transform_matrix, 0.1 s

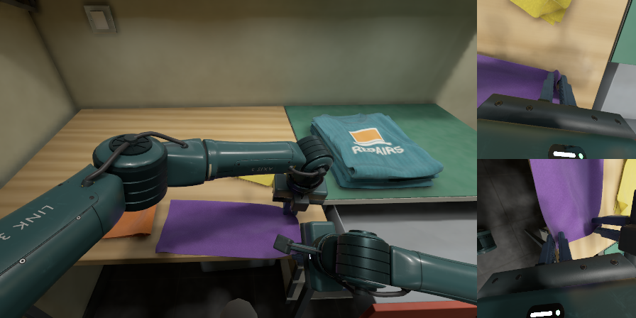R 374 -129 813, 50 18 -84, 86 1 52, 9. L 485 -131 816, 18 2 -98, -7 -100 -3, 12. Base. Head 0 40. Camera 114 0 1294, 77 0 -64, 0 -100 0
right matrix: -0.106 0.857 0.505 0.374 0.983 0.015 0.181 -0.129 0.147 0.515 -0.844 0.813; gripper: 0.009
left matrix: 0.982 -0.069 0.177 0.485 -0.073 -0.997 0.020 -0.131 0.175 -0.032 -0.984 0.816; gripper: 0.012
base: 0.000 0.000 0.000
head: 0.001 0.698

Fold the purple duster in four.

right matrix: -0.107 0.852 0.512 0.374 0.983 0.015 0.181 -0.129 0.146 0.523 -0.840 0.813; gripper: 0.006
left matrix: 0.982 -0.069 0.177 0.485 -0.073 -0.997 0.020 -0.129 0.175 -0.032 -0.984 0.813; gripper: 0.008
head: 0.000 0.696
